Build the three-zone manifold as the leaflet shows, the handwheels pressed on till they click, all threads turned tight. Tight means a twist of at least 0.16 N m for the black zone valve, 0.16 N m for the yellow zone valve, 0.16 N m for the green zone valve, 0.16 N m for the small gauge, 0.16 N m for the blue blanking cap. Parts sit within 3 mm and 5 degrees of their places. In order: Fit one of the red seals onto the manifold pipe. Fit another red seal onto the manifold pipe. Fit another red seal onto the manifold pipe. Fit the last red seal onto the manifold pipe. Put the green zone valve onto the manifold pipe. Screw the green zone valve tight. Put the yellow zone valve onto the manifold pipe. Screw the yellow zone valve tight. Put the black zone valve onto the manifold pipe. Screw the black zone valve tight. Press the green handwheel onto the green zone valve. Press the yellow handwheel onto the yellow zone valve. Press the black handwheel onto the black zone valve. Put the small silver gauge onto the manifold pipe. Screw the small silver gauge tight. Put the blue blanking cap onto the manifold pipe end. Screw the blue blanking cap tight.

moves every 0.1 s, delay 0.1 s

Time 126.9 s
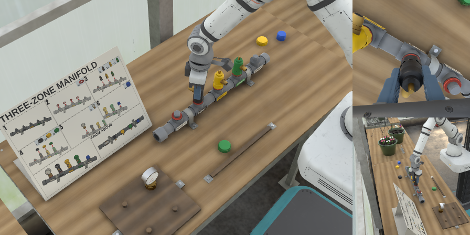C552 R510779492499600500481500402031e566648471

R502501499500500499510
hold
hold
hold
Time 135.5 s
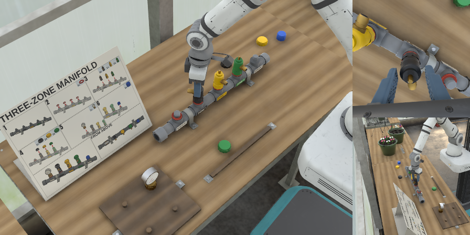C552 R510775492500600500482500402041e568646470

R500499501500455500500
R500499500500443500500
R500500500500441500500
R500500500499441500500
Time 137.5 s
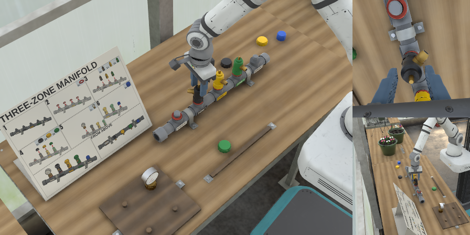C552 R510774492500600500446500584041e568646470

R500500500500441500500
R500500500499441500500
R501500500499441500500
R500500500500441500500
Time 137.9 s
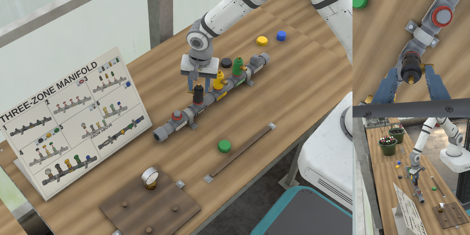C552 R510774492500600500400500504041e568646470

R500500500500440500500
R500499499500440500500
R500499500499445500500
R500500500499464500500
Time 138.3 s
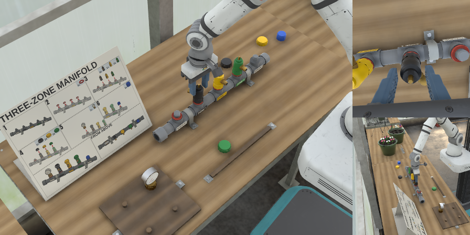C552 R510774492500600500431500428041e568646470

hold
hold
hold
R501499500500500501479
hold
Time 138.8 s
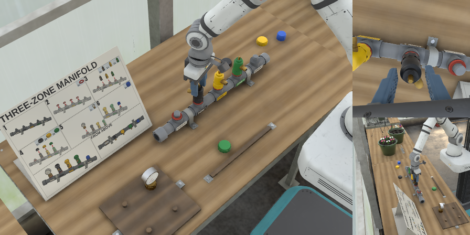C552 R510775492500600500448500415041e568646470

R500500500500500500500
hold
hold
hold
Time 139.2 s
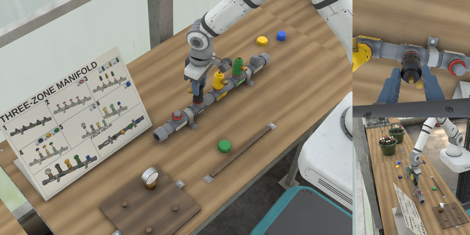C552 R511774492500600500448500415031e568646470

R500500500500513500500
R500500500501535500500
R500500500501552500500
R500500500501558500500
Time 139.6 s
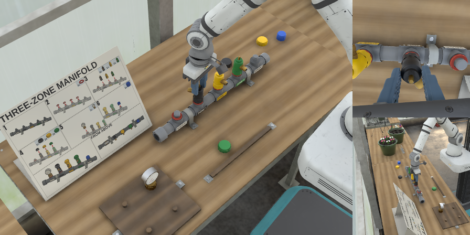C552 R511774492500600500431500428030e568646470

R500500500501559499500
R500500500500560499500
R500500500500560499500
R500500500500560499500
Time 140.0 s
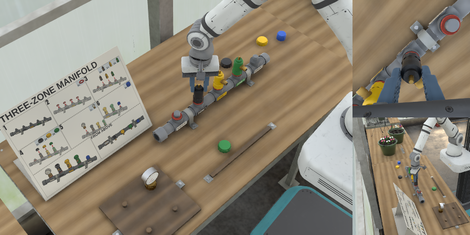C552 R511774492499600500400499492030e568646470

R500500500501559499500
R500500500500559499500
R500500500500560499500
R501500500500560500500
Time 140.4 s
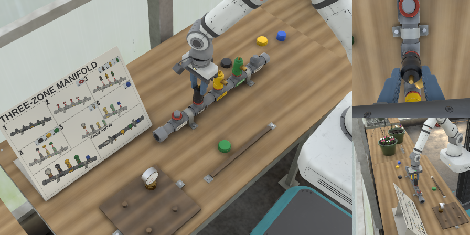C552 R510775492500600500436500577030e568646470

R501500500500559500500
R501500500500559500500
R501500499500560499500
R501500499500560499500
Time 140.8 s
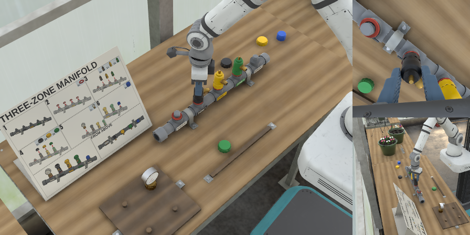C552 R510775492499600500515500599030e568646470

R501500499500559500500
R501500499501559500500
R501500499500560499500
R500500499500560499500
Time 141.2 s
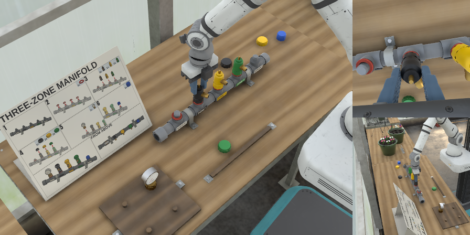C552 R510775492499600500584500554030e568646470

R500500499500560499500
R500500499501559499500
R500500499500559499500
R500500499500559500500
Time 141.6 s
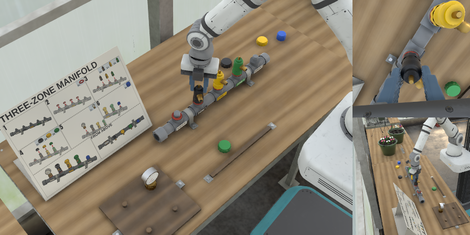C552 R511775492500600500596500473031e568646470

R500500499500560500500
R500500499500560499500
R500500499500560500500
R499500499500559500500
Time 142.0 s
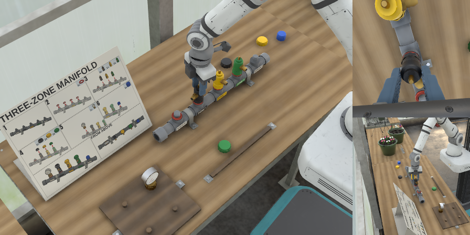C552 R511775492500600500543500410031e568646470

R499500499500547500500
R499500499500524500500
R499500500500507500500
hold
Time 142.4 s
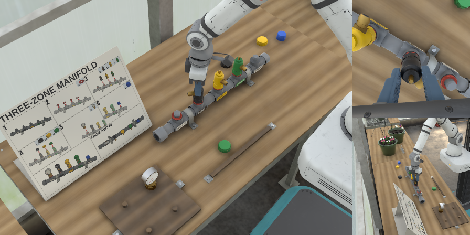C552 R511775492500600500483500401031e568646470

hold
R499500500500500500523
hold
hold
hold
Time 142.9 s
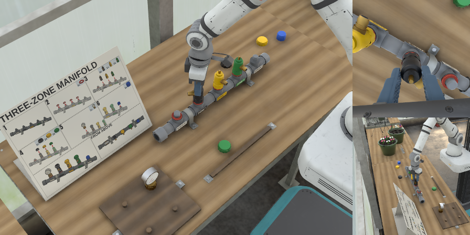C552 R511775492501600500480500402034e567647470

hold
hold
R501500500500487500500
R501499500500464501500
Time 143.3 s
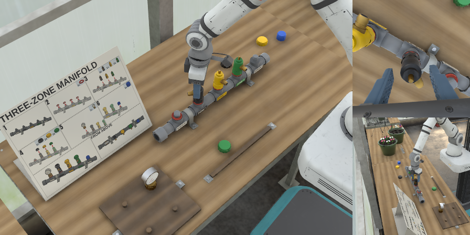C552 R510775492500600500481500402054e567647470

R501499499500447501500
R501499499500442500500
R500500500500441500500
R499500501499440500500
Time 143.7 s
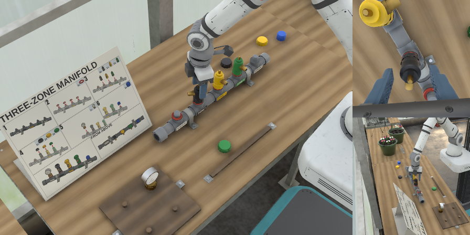C552 R511775492500600500543500410054e568646470

R500500500499440500500
R500500500499441500500
R500500500500441500500
R500500500500441500500
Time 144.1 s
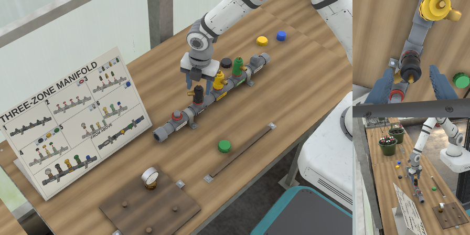C552 R511775492500600500593500462054e568646470

R500499500500440500500
R500499500499440500500
R501500500499441500500
R501500500500441500500
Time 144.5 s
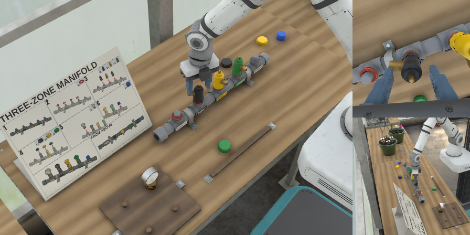C552 R511775492500600500584500554054e568646470

R500500500500441500500
R500499499500440500500
R500500500499440500500
R500500500499440500500
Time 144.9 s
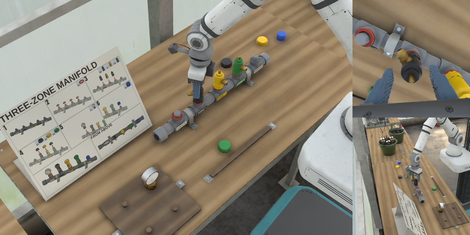C552 R511775492500600500527500596054e568646470

R500500500500441500500
R500500500500441500500
R500500500499441500500
R500500500499441500500
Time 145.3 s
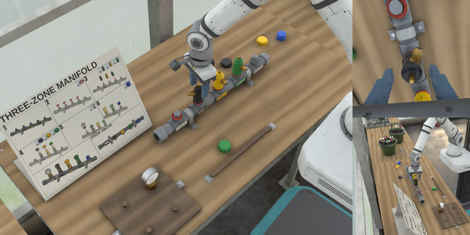C552 R511775492500600500437500577054e568646470

R500500500500440501500
R501499499500440501500
R501499500500441500500
R500500500500441500500
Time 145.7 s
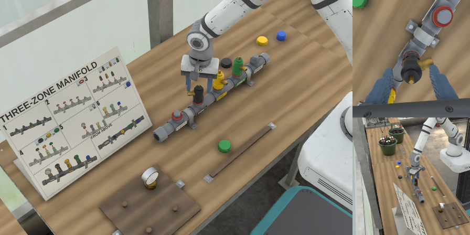C552 R511775492500600500400500503054e568646470

R499500500499441500500
R500500500499440500500
R500500500500453500500
R501503500500476500500
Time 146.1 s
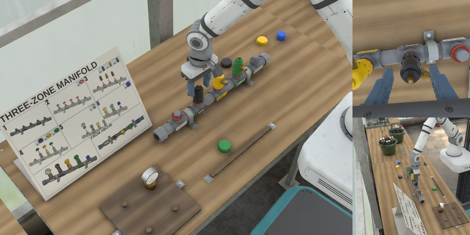C552 R511775492500600500431500428054e568646470

R500507500500493500500
R500511500
R500511500
hold
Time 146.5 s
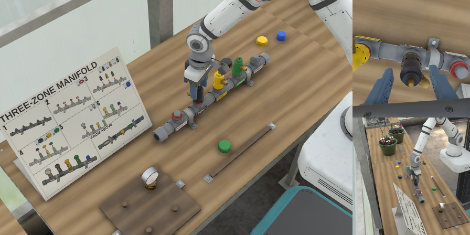C552 R511777492500600500449500414054e566648471

hold
hold
hold
R500500500500500500468
hold
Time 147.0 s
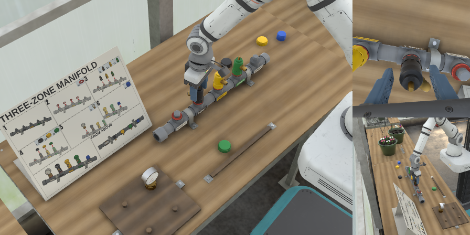C552 R511779492500600500448500414054e566649471

hold
hold
hold
hold
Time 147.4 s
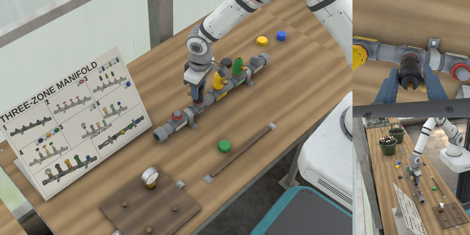C552 R510779492500600500448500414036e565649471

R502500501500504500500
R502500501500523500500
R502500500500543500500
R499500500500554500500
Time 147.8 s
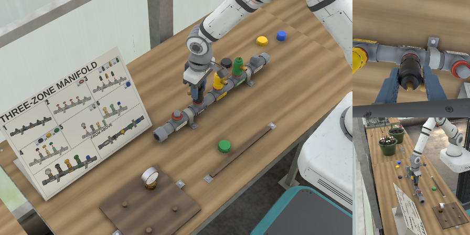C552 R510779492500600500444500417034e566649471

R500500500500557500500
R500500501501557500500
R500500501501557500500
R500500501501557500500
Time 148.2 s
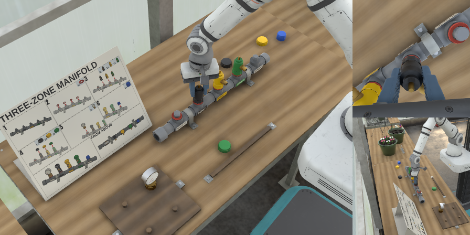C552 R511779492500600499402500478031e566649471

R501500501501557499500
R501500501501557499500
R501500501501557499500
R502500500501556499500
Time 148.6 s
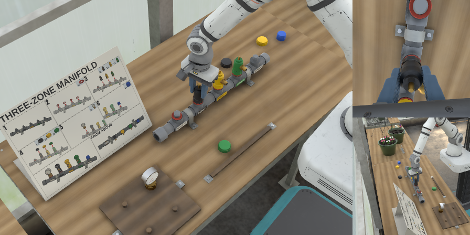C552 R510779492499600499417500556031e566649471

R502500500501556499500
R502500500500557499500
R502500500500557499500
R502500499500557499500
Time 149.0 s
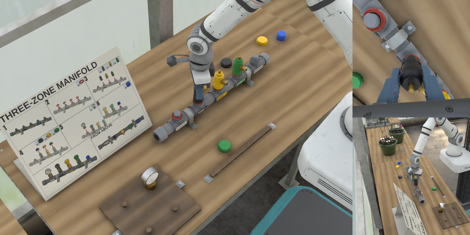C552 R510779492499600500493500600031e566648471

R502500499500557499500
R502500499500557499500
R502500499500555499500
R502500498500549499500
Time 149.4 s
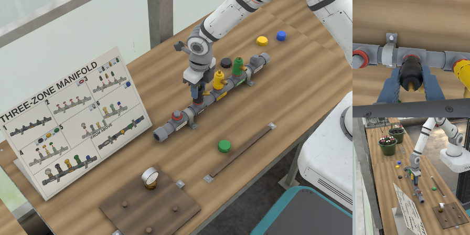C552 R510779492499600500567501574031e566648471

R501500498500542499500
R501500498500534499500
R501500498499527499500
R501500498499519499500
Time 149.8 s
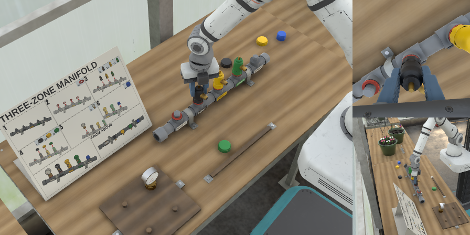C552 R510779492499600501596501527031e566648471

R501500497499513499500
R501499496500508499500
hold
hold
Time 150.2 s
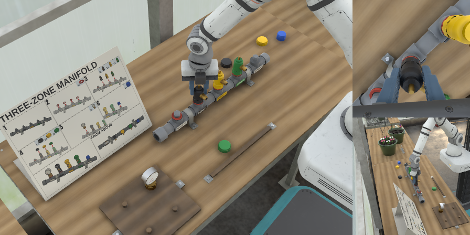C552 R511779493500600501600500505032e565649471

hold
R500499495498502500514
hold
R500499495499502500500
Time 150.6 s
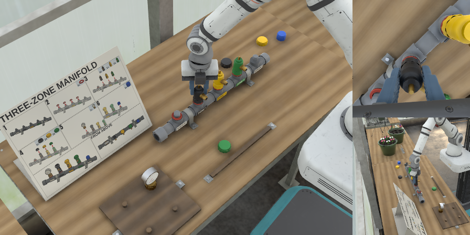C552 R511779493500600501600500504032e565649471

hold
R500500499
hold
hold
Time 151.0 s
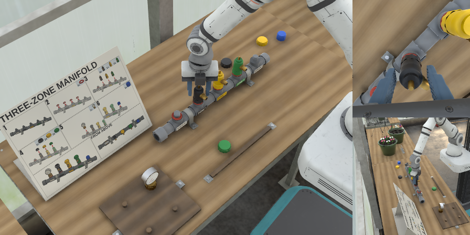C552 R511779492500600500600500503046e565649471

hold
hold
hold
R500486500500500500514
R501472498500499500500
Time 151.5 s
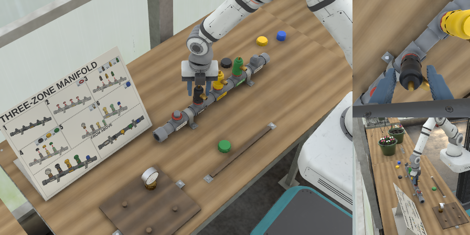C552 R511779492500600500600500503046e565649471

R508468487500491500500
R516478474500483500500
R520501465500478500500
R522523462500477500500
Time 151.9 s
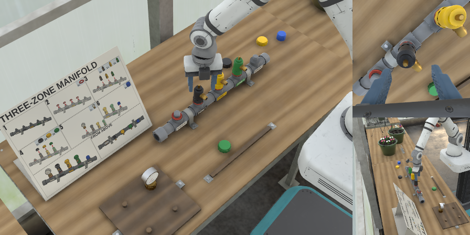C552 R514769487500600500599500515060e572641466

R523536462499476500500
R523537462499476500500
R524536461500477500500
R523535462500478500500
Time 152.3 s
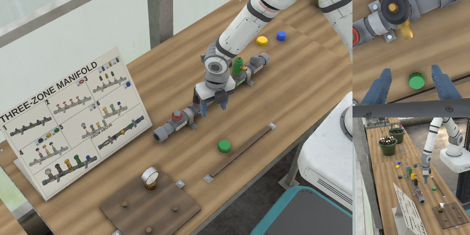C552 R523781471500600500588500547060e569642460

R519531467500482500500
R515525475500488500500
R509514486499494500500
hold
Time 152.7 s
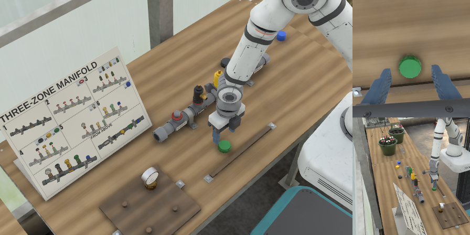C552 R531794458500600501574500568060e562648454

hold
R500499500500500500500
hold
hold
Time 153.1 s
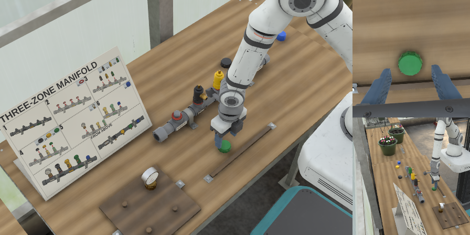C552 R532795457500600500572500569060e561648454

R500510499
R499520499
R499523499500500499500
R499518500
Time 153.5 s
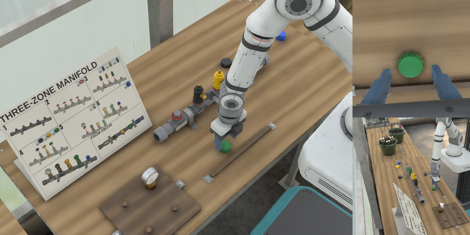C552 R532799456500600500572500569060e558651454

R500510500
hold
hold
hold
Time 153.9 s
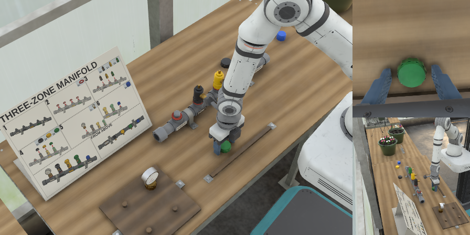C552 R532804456500600500572500569060e555656454

R501499500500500500472
hold
R500500500
hold
hold
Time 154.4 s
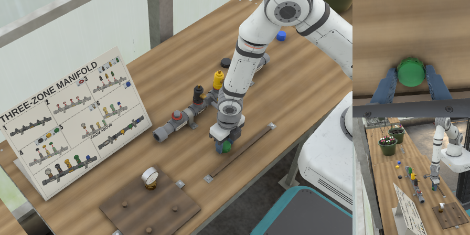C552 R532804456500600500572500569043e555655454

hold
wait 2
R501486503
R502472508
R504462520
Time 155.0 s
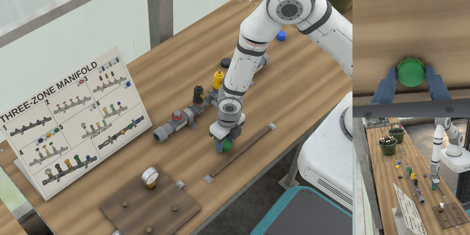C552 R532800457500600500572500569042e556654454

R507461533
R509463543
R510467547
R510469548
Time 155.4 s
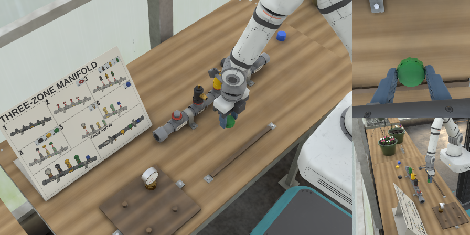C552 R534787469500600500572500569042e569642461

R510470549
R510470549
R510470549
R510471550
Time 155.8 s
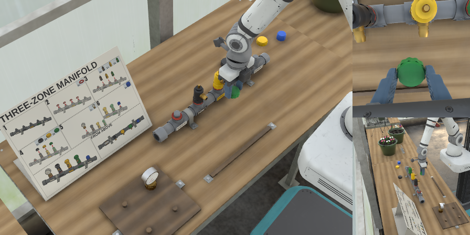C552 R539772491500600500572500569042e582636469

R510475551
R511483553
R511492553
R510502545
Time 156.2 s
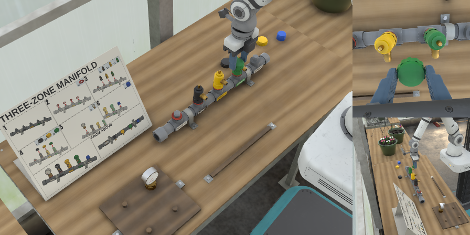C552 R543763513500600500572500569042e590633476

R507509534
R504508518
hold
hold
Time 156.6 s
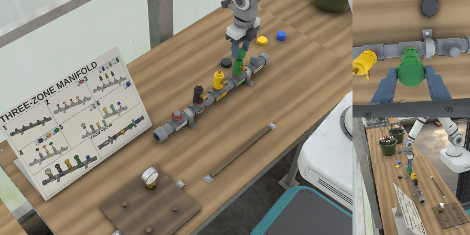C552 R545766525501600500572500569042e590637484

hold
R500502499
R500504499
R500505499
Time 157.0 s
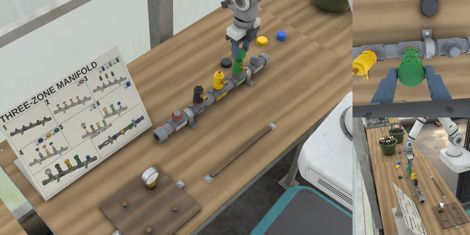C552 R545766525501600500572499569042e590637484

R499506499
R500505500
R500504500
R500503500500500501500
